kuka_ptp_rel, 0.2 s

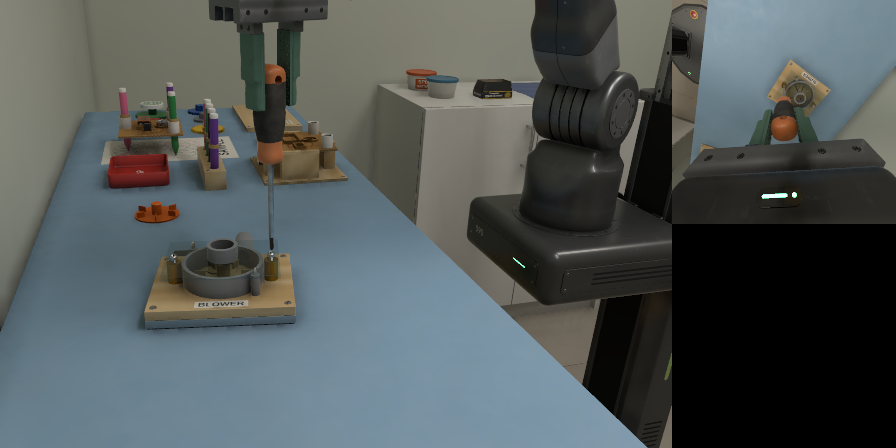R joints -26 33 66 -1 82 86, 575 179 1052, 0 -1 -100, 86 51 0, 31. Torso joints 409. Base. Camera 682 799 1172, -26 -89 -38, -96 27 3

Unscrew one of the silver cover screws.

PTP_REL {A1 0.05, A2 0.24, A3 0.46, A4 -0.03, A5 -0.93, A6 12.91}
GRIP(21.4)
